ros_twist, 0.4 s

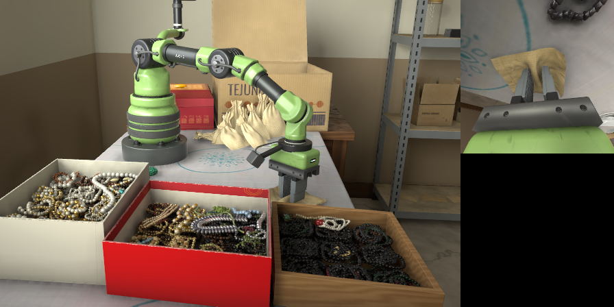R 361 -263 14, 0 0 -100, -72 69 0, 19. Camera 286 -1134 383, -6 95 -31, 100 7 1

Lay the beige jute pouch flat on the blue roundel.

twist: {linear: {x: -0.003, y: -0.003, z: 0.004}, angular: {x: 0.01, y: 0.02, z: 0.01}}
gripper: {position: 0.005}
